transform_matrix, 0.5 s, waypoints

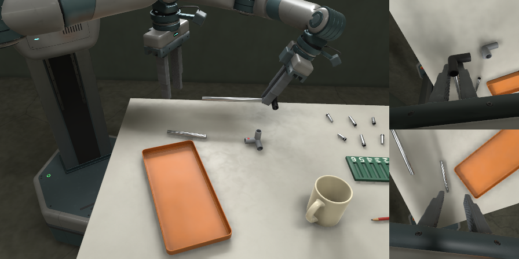R 517 193 182, 8 -1 -100, 50 -86 5, 44. L 590 471 97, -24 -37 -90, 82 -57 1, 17. Camera 1165 -119 665, -65 38 -66, 51 86 0
right matrix: 0.862 0.501 0.079 0.517 0.503 -0.864 -0.006 0.193 0.066 0.045 -0.997 0.182; gripper: 0.044
left matrix: 0.514 0.824 -0.240 0.590 0.736 -0.567 -0.370 0.471 -0.441 0.013 -0.898 0.097; gripper: 0.017

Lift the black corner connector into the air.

right matrix: 0.832 0.546 0.096 0.525 0.549 -0.836 0.001 0.236 0.081 0.052 -0.995 0.185
left matrix: 0.721 0.645 -0.251 0.604 0.531 -0.748 -0.398 0.352 -0.445 0.154 -0.882 0.137; gripper: 0.000
